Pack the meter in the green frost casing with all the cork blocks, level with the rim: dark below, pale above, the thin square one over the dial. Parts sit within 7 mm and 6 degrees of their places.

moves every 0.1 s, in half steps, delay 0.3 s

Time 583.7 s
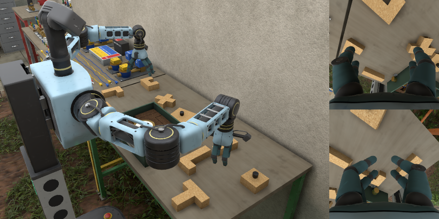C532 R551687457499600500446499416030t519477631i519523631m481523631r481478631e497626403 L463678639498600498589501455112t519569629i519431629m481431630r481569629e393619612

R559514485500632497500 L499498502
R558514487500632497500
R558514487501634498500
R560514488501632498500
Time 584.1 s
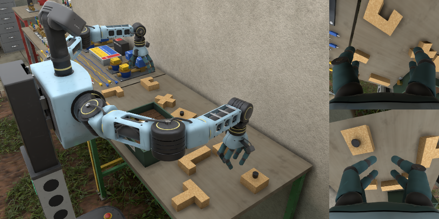C532 R561690455500600500403500476030t519477631i519523631m481523631r481478631e500625408 L464678644500600500587500450112t519569629i519431629m481431630r481569629e394620612

R558514487500630500500
R549512489498610499500
R537508491498588499500
R524504495500558497500
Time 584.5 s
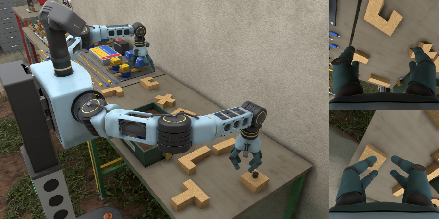C532 R571692452499600500413499550030t519477631i519523631m481523631r481477631e505625415 L464678644500600500587500450112t519569629i519431629m481431630r481569629e394620612

R514502495500534497500
R504500498500516497500e506494512
hold
R498498499
